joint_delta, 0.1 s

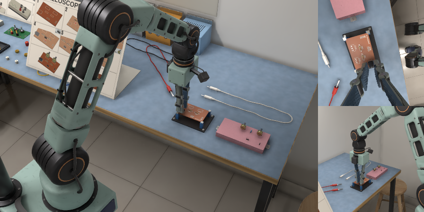R joints 14 24 10 105 -5 51 -99, 497 -49 842, 0 -1 -100, -99 -13 0, 16. Torso joints 222. Base. Camera -314 -563 1752, 58 43 -69, 60 -80 -1

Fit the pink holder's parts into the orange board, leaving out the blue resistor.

R516495499486503518479500 B500500500
